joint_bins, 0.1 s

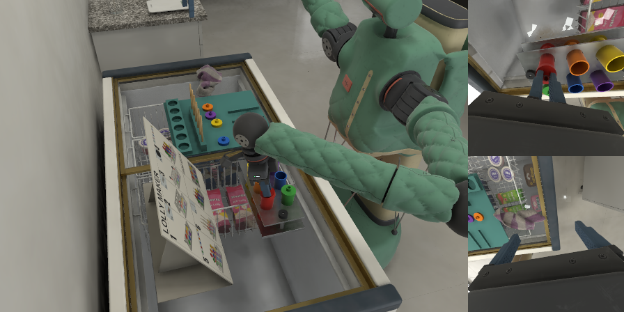R joints -11 117 24 104 119 -94 23, 632 -555 273, 0 0 -100, 0 -100 0, 110. L joints 116 61 -106 114 -71 103 -154, 643 354 112, -22 11 -97, -44 -90 0, 13. Torso joints 475. Base. Camera 967 1026 906, -24 -70 -67, -95 32 0

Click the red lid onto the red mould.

128 128 128 128 128 128 128 255 129 132 129 132 124 120 128 0 128 128 128 128
